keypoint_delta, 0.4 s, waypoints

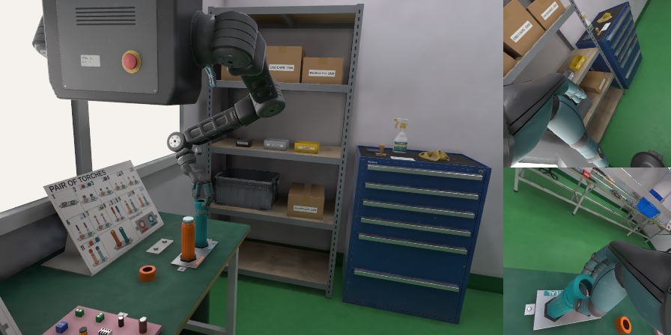R -160 386 1109, 2 100 0, 71 -1 -70, 39, tips 17 18 124, 25 72 125, 6 73 125, -10 43 55. L -218 -25 1530, -1 100 0, -77 0 -64, 96, tips 15 12 123, 21 -106 124, 4 -106 125, -13 -107 122. Base. Camera 563, 1 22 97, 100 -4 0

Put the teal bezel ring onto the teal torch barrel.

R500510500510500490490500510t501536488i497482495m500483494r500500500 L500501500501500499500499501 B500500499
